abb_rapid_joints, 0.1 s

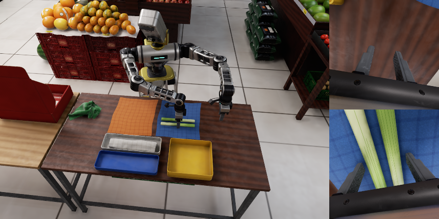R joints 86 -6 -98 59 -89 81 -12, 482 77 18, 0 0 -100, -97 24 0, 82. L joints 101 33 -99 48 -81 94 -89, 589 316 151, 0 0 -100, -97 24 0, 39. Torso joints 339. Base. Camera 1439 -166 1159, -68 11 -72, 15 99 0
T_ROB_R: MoveAbsJ [86.2,-5.9,-98.4,58.5,-88.9,81.2,-11.8], vmax, fine, tool0;
T_ROB_R: g_MoveTo 81.9;
T_ROB_L: MoveAbsJ [100.8,32.9,-99.0,47.8,-81.4,93.9,-89.4], vmax, fine, tool0;
T_ROB_L: g_MoveTo 38.8;
Set_torso [339.0];
Set_base [0.0,0.0,0.0];

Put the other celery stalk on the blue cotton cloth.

T_ROB_R: MoveAbsJ [86.2,-6.0,-98.3,58.2,-88.8,81.2,-12.0], vmax, fine, tool0;
T_ROB_R: g_MoveTo 74.9;
Set_base [0.1,-0.1,0.0];
